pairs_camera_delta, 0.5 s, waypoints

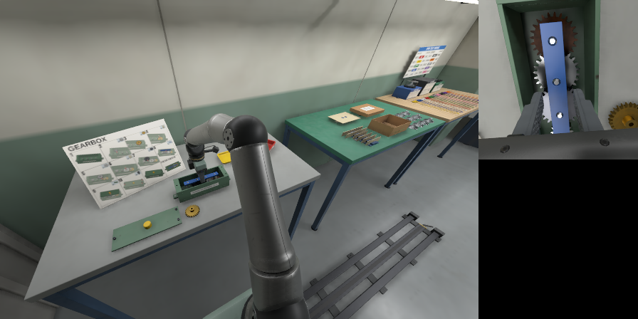R -186 87 820, 0 78 62, 45 56 -70, 36. Base. Camera 651, 0 -78 -62

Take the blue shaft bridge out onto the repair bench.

position x=+0 y=+0 z=+0 rotation rx=+0.1 ry=+0.2 rz=+0.1 grip=-36
